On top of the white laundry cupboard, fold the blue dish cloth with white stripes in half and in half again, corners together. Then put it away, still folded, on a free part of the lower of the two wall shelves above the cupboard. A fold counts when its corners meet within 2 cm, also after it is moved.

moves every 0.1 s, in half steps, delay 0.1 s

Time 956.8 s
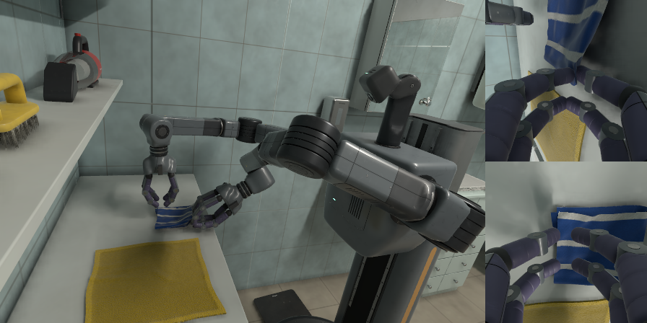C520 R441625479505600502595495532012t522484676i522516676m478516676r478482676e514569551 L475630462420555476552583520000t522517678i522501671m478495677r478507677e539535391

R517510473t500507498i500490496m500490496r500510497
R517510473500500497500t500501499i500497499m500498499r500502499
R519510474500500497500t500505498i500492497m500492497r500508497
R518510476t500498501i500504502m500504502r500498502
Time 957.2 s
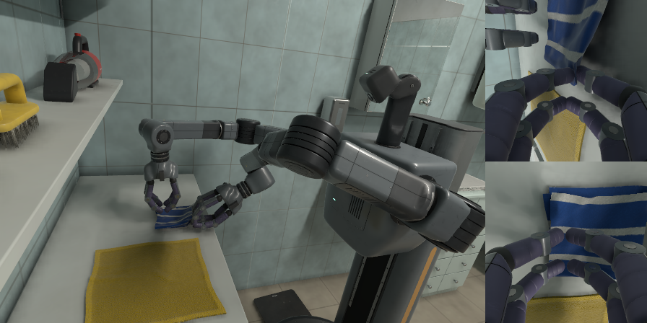C520 R444627473507600502595493531001t522489675i522509674m478510674r478488674e512570548 L475630462420555476552583520000t522517678i522501671m478495677r478507677e539535391

R517510473501500498500i500505502
R516510474503500497500
R512516479m500502501
R507520488
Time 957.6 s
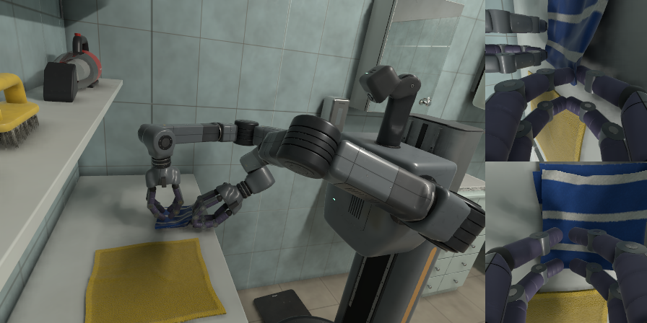C520 R448629468509600504594491531006t522487675i522513675m478513675r478487676e511571546 L475630462420555476552583520000t522517678i522501671m478495677r478507677e539535391

R505522494
R505520497
R504518498
R504514501
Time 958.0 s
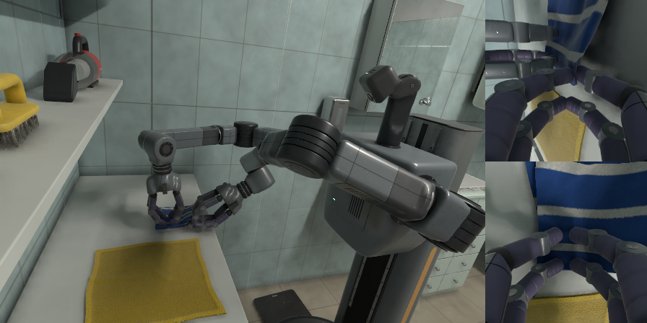C520 R450634466509600504594490531007t522487675i522513676m478514676r478487676e511572545 L475630463420555476552583520000t522517678i522501671m478495677r478507677e539535391

R504508501
hold
Rt500499501
hold
R500502500 Lt500495498i500493503m500516491r500485492
Rr500499500 L500498500t500504497i500473506m500484499r500514499
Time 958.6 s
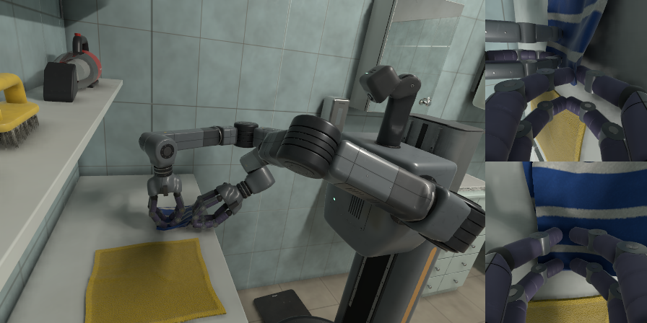C520 R450636466509600503595491531007t522487676i522513676m478514676r478487676e511573546 L475630462420555476552583520000t522517678i522501671m478495677r478507677e539535391

L500496500t500514497i500459506m500476499r500523499
L500494500t500518498i500465503m500475500r500524500
L503490500t500511500i500487500
Rt499498500 L516484503500500497500t500503501i500501499
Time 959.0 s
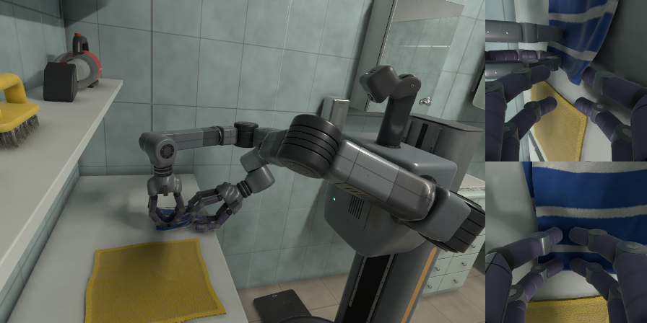C520 R450636466509600503595491531007t522487676i522513676m478514676r478487676e511573546 L475629462420555476552583520044t522529675i522466677m478475676r478526676e539534391

L530476501501500493500r500502500
L540464492503500484500
Rt500498501r500499501 L543452479504500477500i500502500
L542444465507500470500
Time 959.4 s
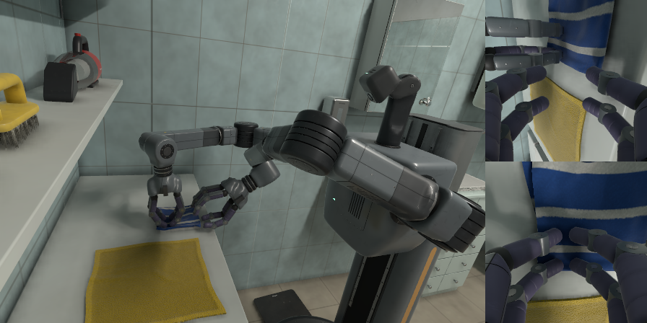C520 R450636466509600503595491531008t522486675i522513676m478513676r478487676e511573546 L481624462424560476557580521047t522533676i522467676m478468676r478532676e541531386

L540442452510500466500
L539458444516498469500
L540482439523496472500
L542496436529494475500
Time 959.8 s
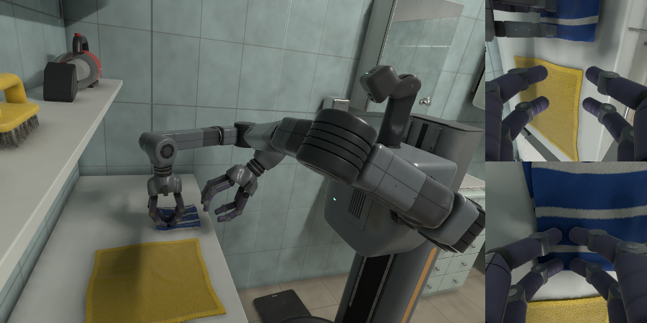C520 R450636466509600503595491531008t522486676i522513676m478513676r478487676e511573546 L491613453439577482573563527045t522532676i522468676m478468676r478532676e545527366

L541500435531492479500
Rt501499501 L542504434531492479500
L541506435531494479500
L541504435531494479500
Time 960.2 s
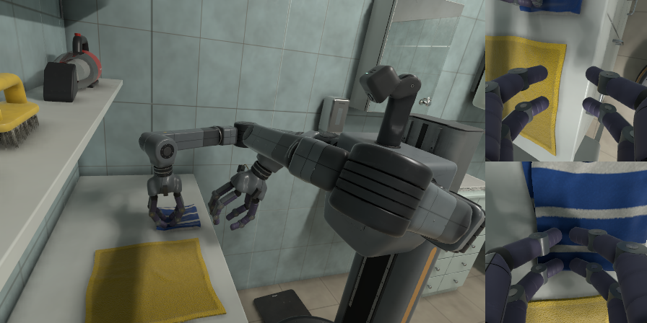C520 R450636466509600503595491531008t522486676i522513676m478513676r478487676e511573546 L501613440454589499580543542045t522532676i522468676m478468676r478532676e555534339

Rr500498500 L541506435531494479500
L541506435531494479500
L541504435529494477500
L541504435529494477500
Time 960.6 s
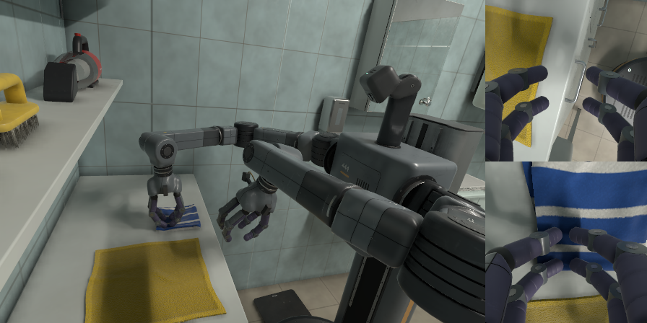C520 R450636466509600503595491531007t523487676i522513676m478513676r478486676e511573546 L510614426467593519583519553045t522532676i522468676m478468676r478532676e573546316

L539506437531494479500
L539508437531494479500
Rt499499500r500499501 L542508436531494479500
L542506436531494479500
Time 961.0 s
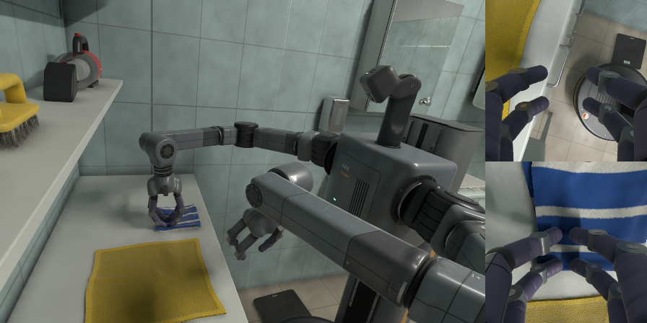C520 R450636466509600503594491531007t523487676i522513676m478513676r478486676e511573546 L520615413480590539581493558045t522532676i522468676m478468676r478532676e597558303

Rr500500501 L541506438531494479500
L541508438531494479500
L538508441527494480500
L522504464516498487500
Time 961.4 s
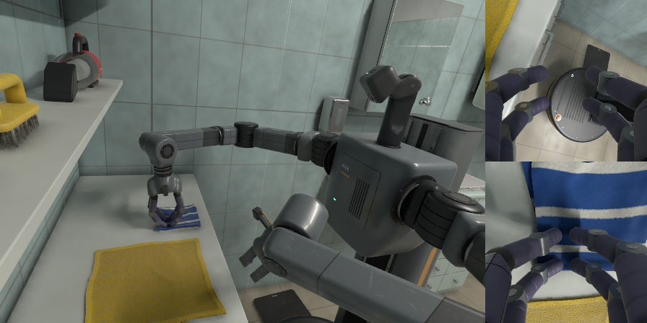C520 R450636466509600503595491531008t522486676i522513676m478513676r478486676e511573546 L529616401490582557576470557045t522532676i522468676m478468676r478532676e622566299

L506502489
Rt500499501
L499500502500500500500
Rr500499500
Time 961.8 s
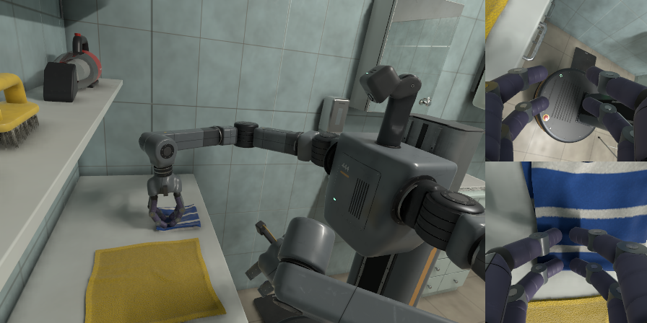C520 R450636466509600503595491531008t522486676i522513676m478513676r478487676e511573546 L533617395495576565572458555045t522532676i522468676m478468676r478532676e628567299

hold
Rt501498500
Rr500499500
L499500502
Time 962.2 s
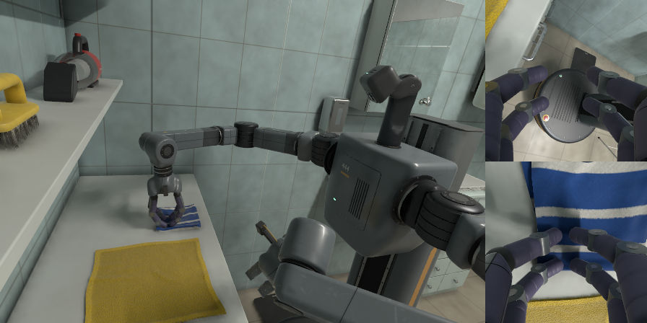C520 R450636466509600504595491531007t522487676i522513676m478513676r478487676e511573546 L533616395494576565572458555045t522532676i522468676m478468676r478532676e629567299

L499502502
Rt500499501 L497502500
hold
hold
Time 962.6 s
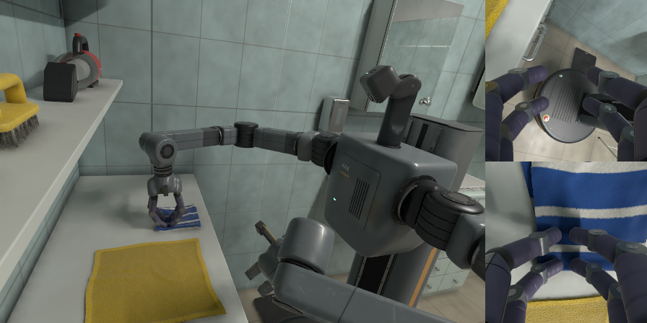C520 R450636466509600504594491531008t522486676i522513676m478513676r478486676e511573546 L533617395494576565572458555045t522532676i522468676m478468676r478532676e628567299

hold
hold
R500504500
hold
hold
R499506502
Rr500499501
hold
L499500502
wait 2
R502504501498500499500t499489500i500508500m500509500r500489500
R505506504t499478500i500517500m500517500r500478500
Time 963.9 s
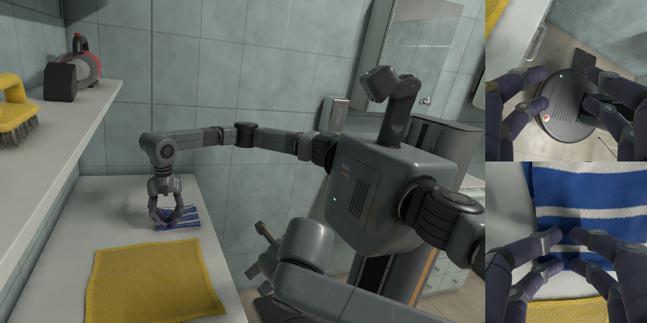C520 R450636466509600503595491531007t522487676i522513676m478513676r478487676e511573546 L533617395494576565572458555045t522532676i522468676m478468676r478532676e628567299

R506504502499498502500t500467499i500524500m500524500r500467499
R506504502t500460498i500527500m500526500r500459498
R506506502499500502500t500458495i500527500m500527500r500456495
R506506502499500502500t500465495i500521500m500521500r500461494
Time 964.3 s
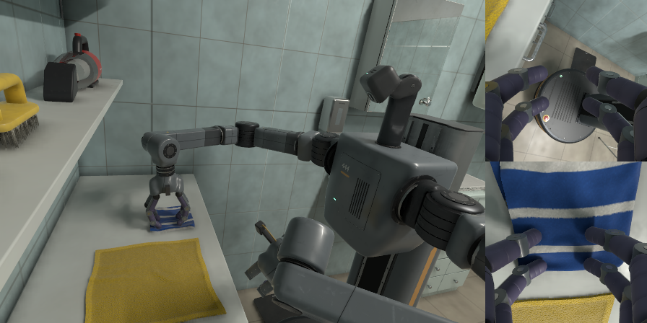C520 R451635466508600503594492532063t522455675i522537676m478537676r478458675e512573548 L533617396494576565573459555045t522532676i522468676m478468676r478532676e628567299

R505504504t500478497r500472496
R505502504500500500500t500492500i500509500r500484498
R506502502499500502500t501498501i500511500m500503500r500496501
R506502502t501509504i500499500m500499500r500509505
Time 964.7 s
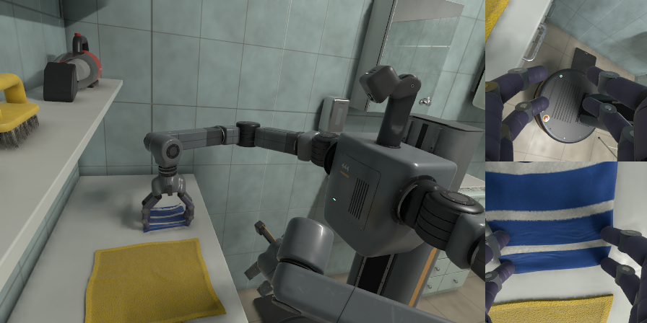C520 R453636467506600502594493532113t522422671i522554676m478557676r478419670e513573549 L533617395494576565572458555045t522532676i522468676m478468676r478532676e628567299

R506502502t500522505i500487500m500490500r500523507
R506502502500500500500t500531503i500473497m500477498r500535504
R507504504t500536500i500464494m500466495r500544500
R507506504t500527498i500470493m500470494r500537497
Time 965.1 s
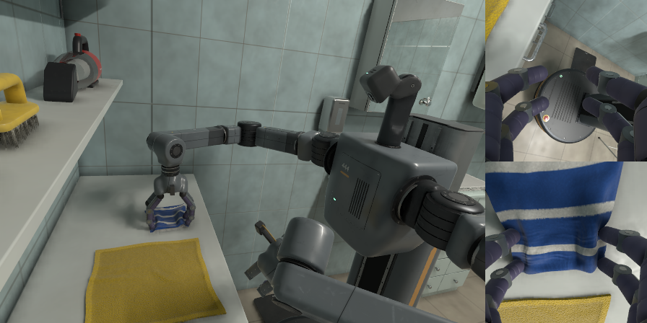C520 R454636467504600501595496532084t522441675i522545676m478547676r478438676e515573551 L533617395494576565572458555045t522532676i522468676m478468676r478532676e628567299

R507506504i500485497m500485497r500519497
R507504504500500500500t500513498i500490499m500490499r500511497
R509502502t500508500i500497502m500497502r500503500
R509502502t500504501i500500503m500501502r500499501
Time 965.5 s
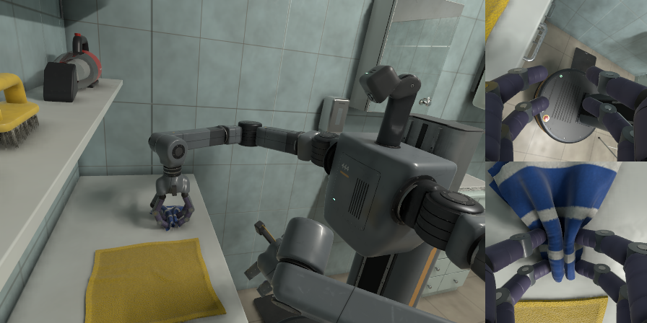C520 R455636468504600501595496532028t522469673i522517670m478519671r478472673e516573552 L533617395495576565572458555045t522532676i522468676m478468676r478532676e628567299

R506504502t500501502m500503503r500497502
R506504502i500502502r500497501
R507504504500502500500t500500501i500502502m500502502r500497501 L500500500
R507506504
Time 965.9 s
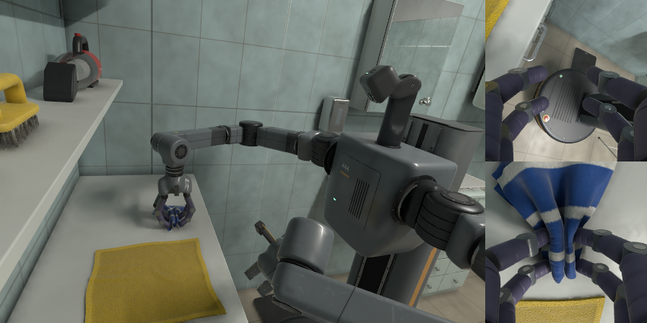C520 R457636468504600501595496532024t522474675i522517673m478521674r478471674e516573553 L533617395494576565572458555045t522532676i522468676m478468676r478532676e628567299

R507506504t500500501m500501501r500498501
R507506504i500501501m500501500r500498501
R506506502t500500501m500501500
R507504504
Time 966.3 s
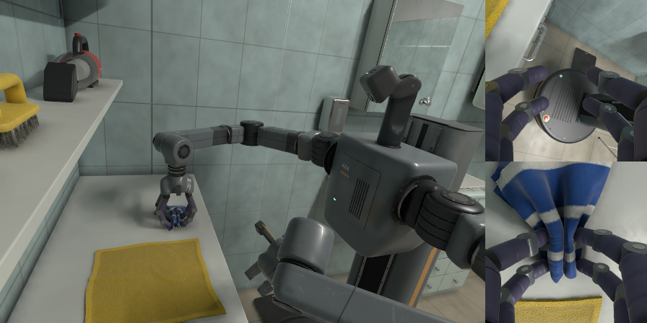C520 R458636468503600501595497532026t522473675i522518675m478522675r478469675e517572554 L533617395494576565572458555045t522532676i522468676m478468676r478532676e628567299

R507506504
R507506504498500499500
R509504502
R509504502
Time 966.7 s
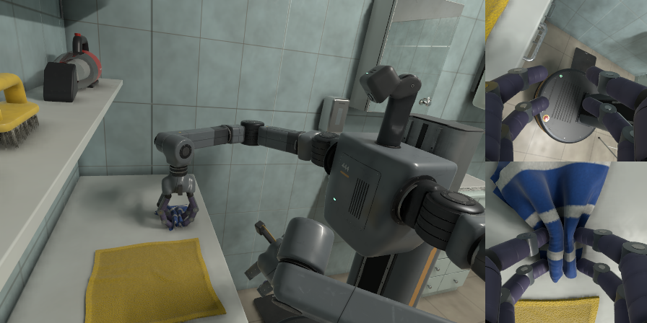C520 R459636469503600501595497532027t522472676i522519675m478523675r478468675e518572555 L533617395494576565572458555045t522532676i522468676m478468676r478532676e628567299

R506506502
R506506502
R506504502
hold
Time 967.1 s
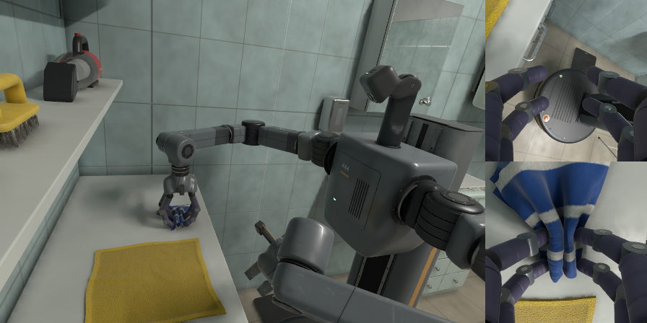C520 R460636469503600500595497532027t522473676i522519675m478523675r478468676e519572556 L533617395494576565572458555045t522532676i522468676m478468676r478532676e628567299

hold
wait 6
Rt500499500i500503501m500502501r500498500
Rt500494500i500511501m500509501r500495500
Rt500488501i500520501m500516501r500491501
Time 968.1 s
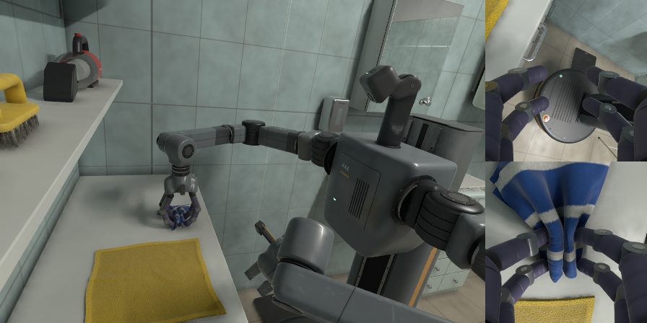C520 R461636469503600500595497532029t522472676i522520676m478524676r478467676e519572556 L533617395494576565572458555045t522532676i522468676m478468676r478532676e628567299

Rt500487500i500520500m500517500r500492500
Rt500489500i500517500r500492501
Rt500492499i500512499r500494500
Rt500495500i500508500r500495501
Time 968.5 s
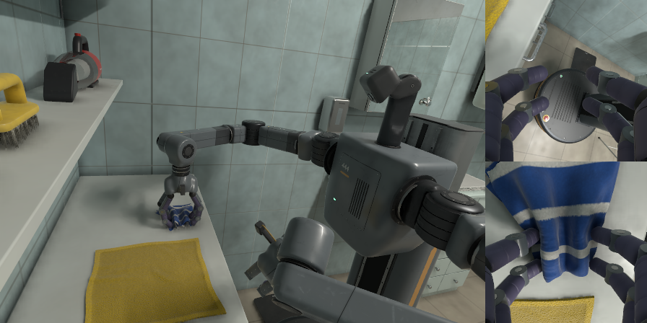C520 R461636469503600500595497532064t522458676i522542676m478541676r478460676e519572556 L533617395494576565572458555045t522532676i522468676m478468676r478532676e628567299

Ri500502500r500495500
Rt500502500i500495500m500496499r500503500
Rt500509499i500487498m500488498r500512498
Rt500515497i500479496m500481496r500520496
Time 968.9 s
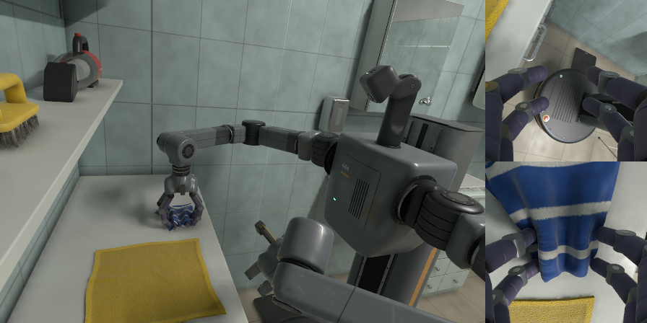C520 R461636469503600500595497532068t522456676i522543676m478540675r478459675e519572557 L533617395494576565572458555045t522532676i522468676m478468676r478532676e628567299

Rt500514498i500481497m500482497r500519497
Ri500490499m500490499r500510499
Rt500504501i500497501m500497501r500503501
Ri500501502
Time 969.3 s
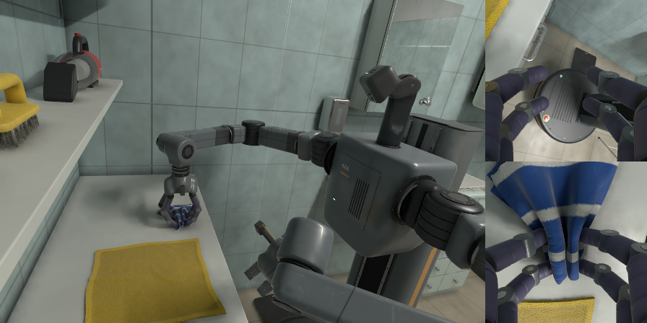C520 R461636469503600500595497532033t522471673i522524673m478522673r478478673e519572556 L533617395494576565572458555045t522532676i522468676m478468676r478532676e628567299

R502500501i500502502m500502502r500499502
Rt500500501
R502500501r500498501
Ri500501501m500501501
hold
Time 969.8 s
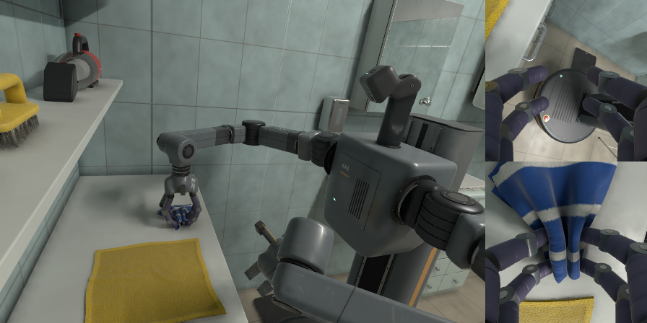C520 R461636470503600500595497532036t522472675i522527675m478525675r478476675e519572557 L533617395494576565572458555045t522532676i522468676m478468676r478532676e628567299

R500500500i500501501r500499501
R500496500t500495501i500506500m500506500r500493501
R500494500t500486501i500515500m500517500r500483501
R500492500t500480500i500520500m500523500r500477500
R500492500i500517500m500518500r500481500
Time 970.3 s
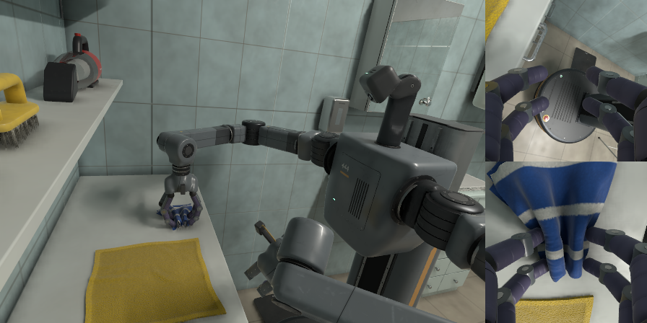C520 R461635470503600500595497532055t522462676i522536676m478535676r478465676e519572557 L533617395494576565572458555045t522532676i522468676m478468676r478532676e628567299

R500494500t500492500
R500494500i500504500m500504500
R500494500
R500492500
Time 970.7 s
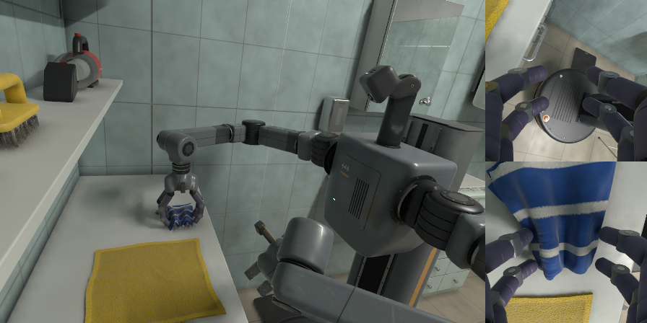C520 R461634470503600500595497532079t522451676i522549676m478549676r478451676e519572557 L533617395494576565572458555045t522532676i522468676m478468676r478532676e628567299

R500488500
R500482500
R500470500
R500458500
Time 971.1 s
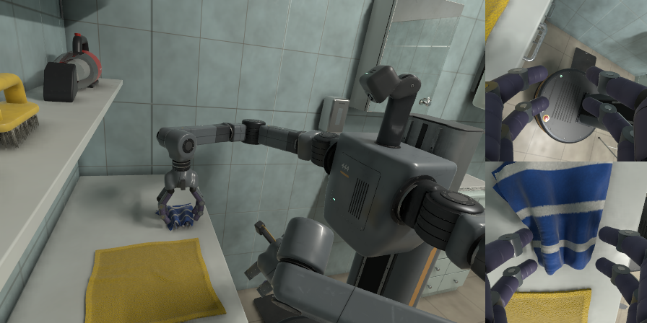C520 R461631470503600500595497532079t522450676i522549676m478549676r478451676e519571557 L533617395494576565572458555045t522532676i522468676m478468676r478532676e628567299

R501446498
R500438503
R493442528
R483452556
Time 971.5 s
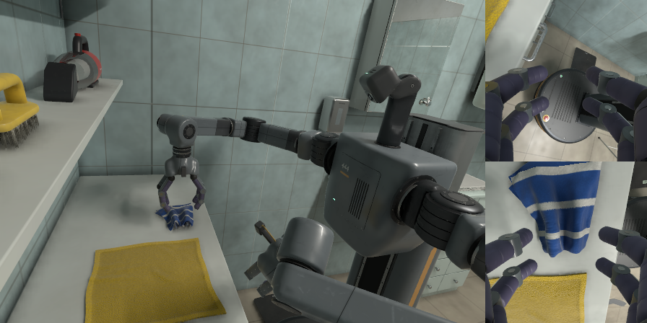C520 R461618471503600500595497532079t522450676i522549676m478549676r478451676e519569556 L533617395494576565572458555045t522532676i522468676m478468676r478532676e628567299

R476468573
R475484578
R485496550
R494498516
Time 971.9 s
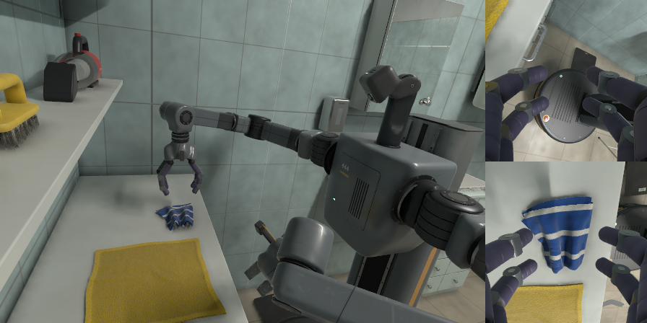C520 R456613486503600500595497532079t522450676i522549676m478549676r478451676e524567562 L533617396494576565572458555045t522532676i522468676m478468676r478532676e628567299

hold
hold
R505506497502500501500t500504500i500496500m500496500r500504500
R511510496t500512500i500488500m500488500r500512500
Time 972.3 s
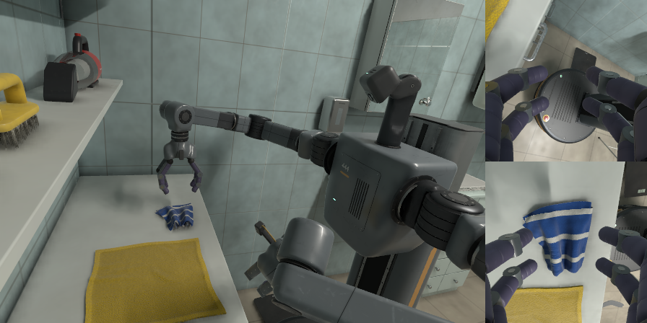C520 R456612486503600500595497532079t522451676i522549676m478549676r478451676e524567562 L533617395494576565572458555045t522532676i522468676m478468676r478532676e628567299

R513510497500502500500t500512500i500488500m500488500r500512500
R511508496500504500500t500512500i500488500m500488500r500512500
R511508496t500512500i500488500m500488500r500512500
R511510496499502502500t500512500i500488500m500488500r500512500
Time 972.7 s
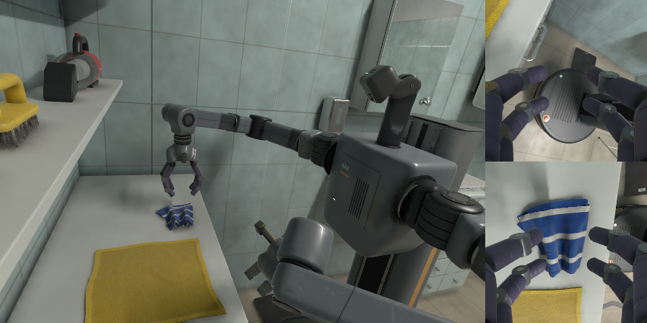C520 R458615485503600501595497530051t522465676i522536676m478536676r478464676e525567563 L533617395494576565572458555045t522532676i522468676m478468676r478532676e628567299

R511510496499502502500t500512500i500488500m500488500r500512500
R511510496500502500500t500512500i500488500m500488500r500512500
R511510496500502500500t500511500i500488500m500488500r500512500
R511510496500502500500t500506500i500494500m500495500r500505500
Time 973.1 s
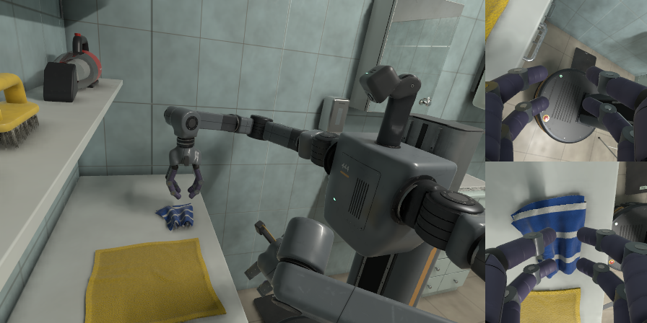C520 R460617485502600500596498529020t522481676i522521676m478521676r478479676e526568564 L533617396494576565572458555045t522532676i522468676m478468676r478532676e628567299

R511508496500502500500t500503500i500494500m500495500r500505500
R511508496500502500500t500503499i500496499m500496499r500504499
R511510496499504502500t500507498i500491497m500490497r500509497
R511510496t499500500i500499500m500499500r500502500
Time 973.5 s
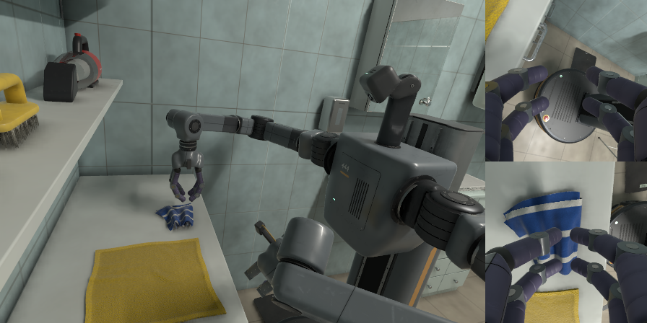C520 R463619484502600500596498527008t522486676i522514676m478515676r478485676e527568565 L533617395494576565572458555045t522532676i522468676m478468676r478532676e628567299

R511508496502502501500t500498501r500499501
R511508496
R511510496500502500500
R510510498
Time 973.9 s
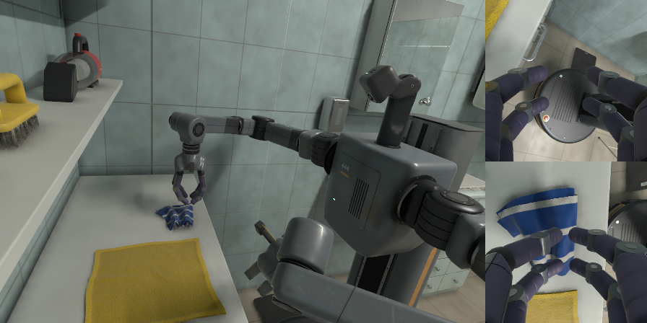C520 R465621483501600501597499526006t522487676i522513676m478513676r478487676e528568566 L533617395494576565572458555045t522532676i522468676m478468676r478532676e628567299

R510508498500502500500
R513508497500504500500
R513510497
R511510496499502502500
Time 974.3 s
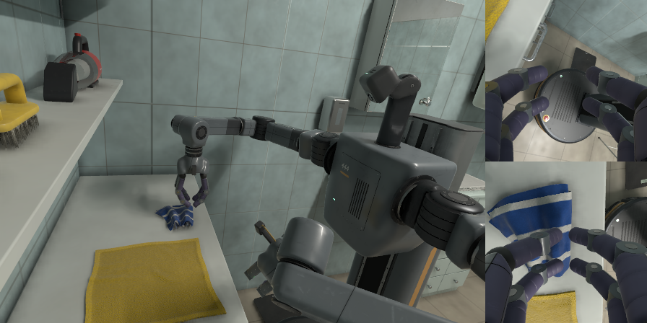C520 R468623482501600500597499523007t522487676i522513676m478513676r478487676e529569567 L533617395494576565572458555045t522532676i522468676m478468676r478532676e628567299

R511508496
R511508496500502500500
R511510496
R509510495502502501500
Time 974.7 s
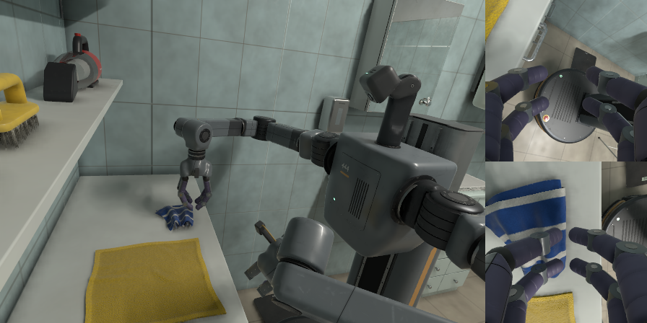C520 R470625481500600500598500522007t522487676i522513676m478513676r478487676e531569568 L533617396494576565572458555045t522532676i522468676m478468676r478532676e628567299

R508512496
R508514496500502500500
R507520498
R503524497
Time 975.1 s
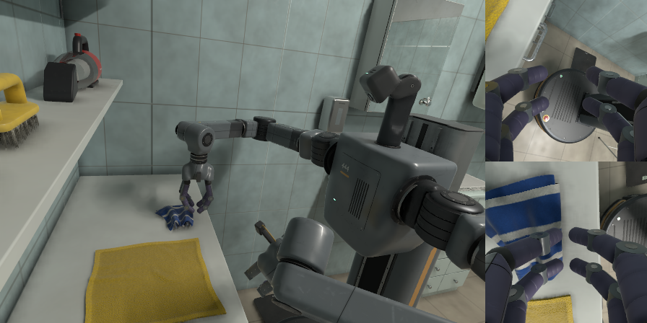C520 R472628480500600501598500520007t522487676i522513676m478513676r478487676e531569568 L533617395494576565572458555045t522532676i522468676m478468676r478532676e628567299

R500524497
R498524499
R498526499
R498524499
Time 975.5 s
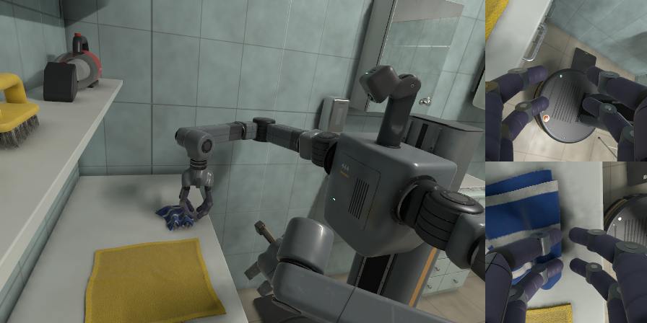C520 R472634480500600501598500520007t522487676i522513676m478513676r478487676e531570568 L533617395494576565572458555045t522532676i522468676m478468676r478532676e628567299

R498514499
Rt500499500
hold
Rt500498500
hold
Rt500498501r500498501
R502504501t500498501
Rt500498501
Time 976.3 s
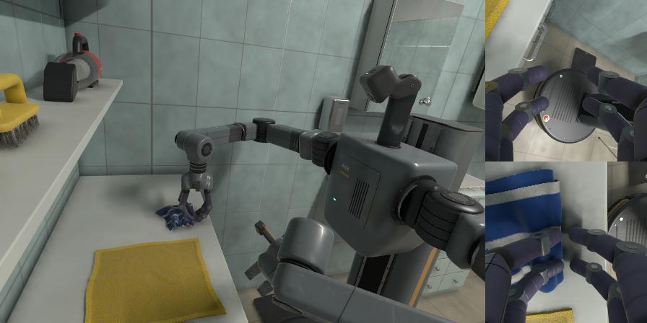C520 R472636480499600501598500520006t522487675i522513676m478513676r478487675e531571568 L533617395494576565572458555045t522532676i522468676m478468676r478532676e628567299

hold
Rt500498501
Rr500498501
R502504501
R515504507500496500500t500497501
R531506516500490500500r500497501
